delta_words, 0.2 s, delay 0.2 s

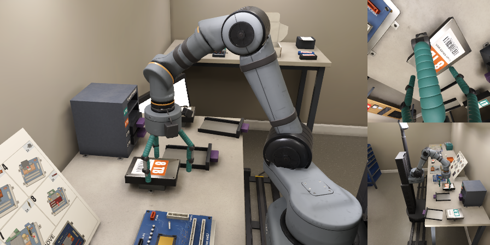R -61 541 756, -1 100 0, -99 -1 12, 127. Base. Camera 592, 0 45 89, 100 1 0

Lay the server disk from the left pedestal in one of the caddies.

R right 0 tipaway 0 close 20 B500500500
